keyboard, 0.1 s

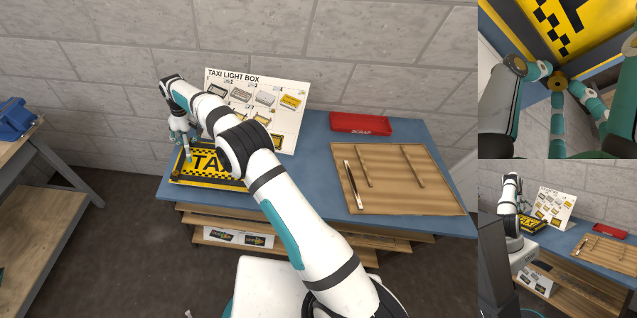R -208 708 628, 0 100 0, -100 0 9, 31, tips 0 -23 147, 111 -36 130, 14 19 146, -14 19 146, -112 -36 130. Base. Head 8 53. Camera 796, 0 80 60, 100 0 0

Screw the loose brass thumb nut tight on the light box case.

> q11
